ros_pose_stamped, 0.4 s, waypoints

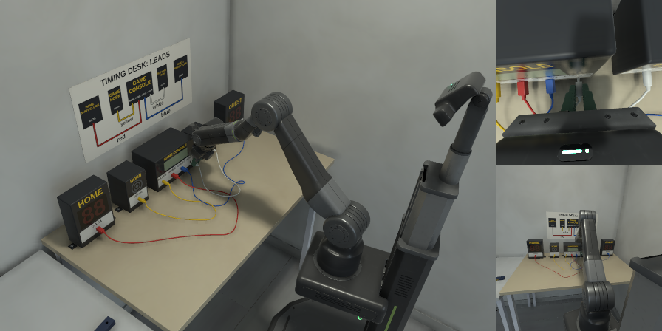R 734 -225 49, 43 -9 -90, -20 -98 0, 12. Base. Camera 11 1055 1131, 28 -75 -60, -92 -38 4
pose: {position: {x: 0.7339, y: -0.2253, z: 0.0489}, orientation: {x: 0.969, y: -0.097, z: 0.225, w: 0.024}}
gripper: {position: 0.0120}
base: {forward: 0.0000, left: 0.0000, turn_left: 0.000}

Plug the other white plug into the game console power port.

pose: {position: {x: 0.7433, y: -0.2271, z: 0.0491}, orientation: {x: 0.969, y: -0.097, z: 0.225, w: 0.024}}
gripper: {position: 0.0004}
base: {forward: -0.0001, left: 0.0000, turn_left: 0.000}
